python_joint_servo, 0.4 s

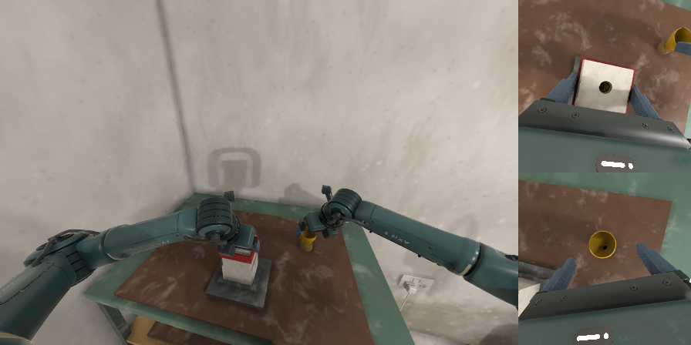R joints 77 24 -81 84 -121 67 37, 603 -43 121, 47 21 -86, 43 -90 1, 110. L joints 60 46 -61 127 -132 97 69, 456 168 152, 51 0 -86, 1 -100 1, 89. Torso joints 427. Base. Camera 119 23 539, 88 23 -41, 25 -97 0
right.servo_j([1.349, 0.414, -1.418, 1.470, -2.107, 1.173, 0.653])
right.gripper.move(0.110)
left.servo_j([1.051, 0.807, -1.068, 2.223, -2.306, 1.685, 1.197])
left.gripper.move(0.089)
torso.move(0.427)
base.move(0.000, 0.000, 0.000)

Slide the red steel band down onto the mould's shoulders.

left.servo_j([0.978, 0.817, -1.116, 2.207, -2.399, 1.611, 1.203])
left.gripper.move(0.080)
